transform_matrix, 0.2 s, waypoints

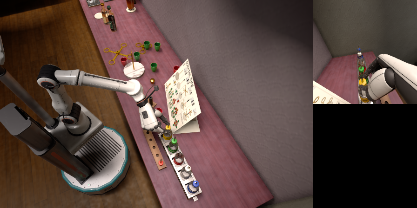R 358 -554 196, 41 -50 -76, -78 -63 0, 9, tips 22 45 176, 24 88 178, 9 64 89, -14 61 80, -31 59 73. Base. Camera -50 -840 1235, 40 35 -85, 65 -76 -1
matrix: 0.476 -0.780 0.406 0.358 -0.598 -0.626 -0.500 -0.554 0.644 -0.005 -0.765 0.196; gripper: 0.009; thumb: 0.022 0.045 0.176; index: 0.024 0.088 0.178; middle: 0.009 0.064 0.089; ring: -0.014 0.061 0.080; little: -0.031 0.059 0.073
base: 0.000 0.000 0.000

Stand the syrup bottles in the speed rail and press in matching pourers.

matrix: 0.476 -0.780 0.407 0.358 -0.598 -0.626 -0.501 -0.554 0.645 -0.005 -0.764 0.196; gripper: 0.000; thumb: 0.026 0.073 0.166; index: 0.027 0.060 0.168; ring: -0.015 0.061 0.080; little: -0.030 0.059 0.073
